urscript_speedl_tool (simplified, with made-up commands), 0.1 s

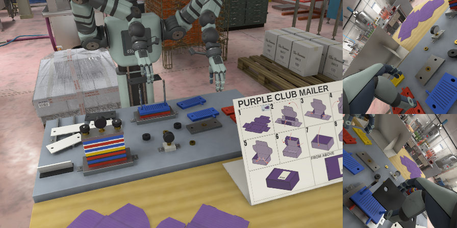R -117 459 1123, 0 100 0, 28 0 -96, 57, tips 13 4 104, 20 73 105, 5 74 105, -8 35 47. L 160 491 1095, -1 100 1, -28 -1 96, 65, tips 12 0 105, 20 -77 105, 6 -78 106, -8 -34 55. Base. Camera 648, -2 49 87, 100 4 0

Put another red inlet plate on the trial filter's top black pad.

right: speedl(in_tool([0.070, 0.018, 0.003, 0.00, 0.00, 0.00]), a=5)
right: rq_move(120)
right: set_thumb([0.000, 0.000, 0.000])
right: set_index([0.000, 0.000, 0.000])
right: set_middle([0.000, 0.000, 0.000])
right: set_ring([0.000, 0.000, 0.000])
left: speedl(in_tool([-0.176, -0.070, 0.136, 0.00, 0.00, 0.00]), a=5)
left: rq_move(48)
left: set_thumb([0.000, 0.000, 0.000])
left: set_index([0.000, 0.000, 0.000])
left: set_middle([0.000, 0.000, 0.000])
left: set_ring([0.000, 0.000, 0.000])
set_base([0.000, 0.000, 0.00])
